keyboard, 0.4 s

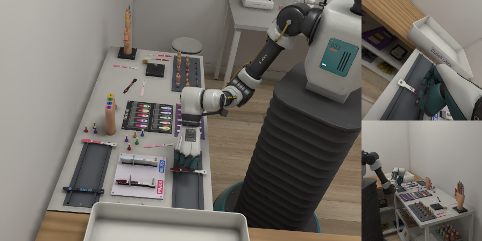R 121 816 783, 0 100 -1, -2 -1 -100, 4, tips 18 33 106, 18 61 108, 6 43 74, -10 40 66, -21 39 59. Base. Camera 854, 7 63 78, 99 -11 0

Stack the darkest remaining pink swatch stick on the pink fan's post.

> f26
